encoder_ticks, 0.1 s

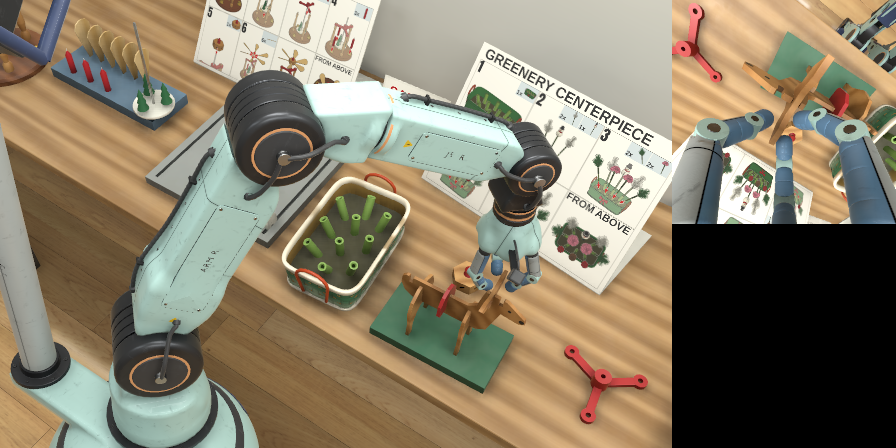R joints 43 18 91 4 63 -134, 355 -344 192, -4 -5 -100, 0 100 -5, 23, tips 0 -20 147, 16 10 146, -16 10 146. Torso joints 220. Base. Camera -354 -501 1161, 53 34 -78, 55 -84 0
2534,2251,3089,2090,2766,527,23,0,-20,147,16,10,146,-16,10,146,220,0,0,2048

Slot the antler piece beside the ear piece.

2530,2248,3084,2089,2773,531,24,0,-20,147,17,10,146,-16,10,146,220,0,0,2048
